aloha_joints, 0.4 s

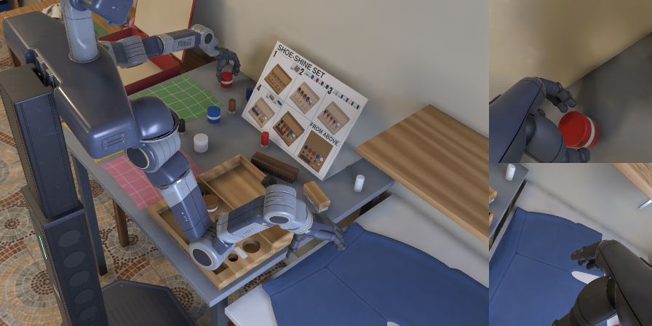R joints 66 37 1 105 33 -115 -35, 330 -520 223, 0 0 -100, 98 -17 0, 96, tips 15 -12 123, 21 106 124, 4 106 125, -13 107 122, -28 104 102. L joints 31 66 -60 22 57 -42 -5, 712 410 46, 0 -1 -100, -99 -15 0, 59, tips 15 -10 124, 24 -84 125, 7 -84 125, -10 -41 66, -21 -39 60. Torso joints 664. Base. Camera -339 -1125 1290, 44 59 -67, 82 -57 4
[0.547, 1.151, -1.040, 0.389, 0.994, -0.726, -0.083, 0.62, 0.015, -0.010, 0.124, 0.024, -0.084, 0.125, 0.007, -0.084, 0.125, -0.010, -0.041, 0.066, -0.021, -0.039, 0.060, 1.152, 0.645, 0.013, 1.833, 0.583, -2.015, -0.607, 1.00, 0.015, -0.012, 0.123, 0.021, 0.106, 0.124, 0.004, 0.106, 0.125, -0.013, 0.107, 0.122, -0.028, 0.104, 0.102, 0.664, 0.000, 0.000, 0.000]

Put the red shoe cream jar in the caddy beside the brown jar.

[0.552, 1.149, -1.043, 0.403, 0.988, -0.730, -0.072, 0.55, 0.015, -0.016, 0.124, 0.024, -0.079, 0.125, 0.007, -0.079, 0.125, -0.010, -0.040, 0.065, -0.022, -0.039, 0.059, 1.152, 0.645, 0.013, 1.833, 0.583, -2.015, -0.607, 1.00, 0.015, -0.012, 0.123, 0.021, 0.106, 0.124, 0.004, 0.106, 0.125, -0.013, 0.107, 0.122, -0.028, 0.104, 0.102, 0.664, 0.000, 0.000, 0.000]
